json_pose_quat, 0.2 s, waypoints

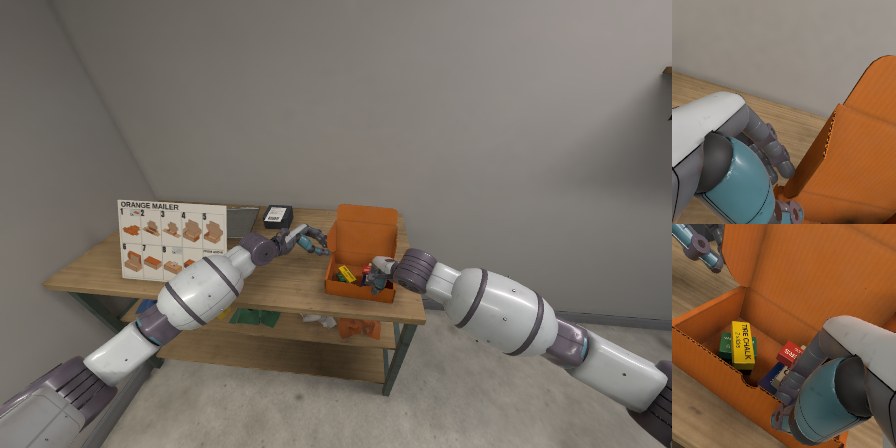R 634 -80 911, -2 16 -99, 99 10 0, 0, tips 22 50 153, 28 69 154, 6 66 153. L 757 100 972, 12 -81 -57, -99 -13 -2, 27, tips 22 -31 153, 30 -77 154, 6 -81 154. Base. Head 5 37. Camera 150 7 1534, 80 7 -60, 9 -100 0
{"right": {"position": [0.634, -0.080, 0.911], "rotation": [0.062, -0.668, -0.740, -0.056], "gripper": 0.000, "thumb": [0.022, 0.050, 0.153], "index": [0.028, 0.069, 0.154], "middle": [0.006, 0.066, 0.153]}, "left": {"position": [0.757, 0.100, 0.972], "rotation": [0.301, 0.662, -0.587, 0.354], "gripper": 0.027, "thumb": [0.022, -0.031, 0.153], "index": [0.030, -0.077, 0.154], "middle": [0.006, -0.081, 0.154]}, "base": [0.000, 0.000, 0.000], "head": [0.086, 0.644]}

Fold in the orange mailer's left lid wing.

{"right": {"position": [0.634, -0.079, 0.907], "rotation": [0.063, -0.667, -0.741, -0.053], "thumb": [0.022, 0.076, 0.142], "index": [0.029, 0.051, 0.147], "middle": [0.006, 0.063, 0.152]}, "left": {"position": [0.753, 0.139, 0.972], "rotation": [0.302, 0.662, -0.588, 0.353], "gripper": 0.021, "thumb": [0.022, -0.039, 0.152], "index": [0.030, -0.079, 0.154], "middle": [0.006, -0.079, 0.153]}}
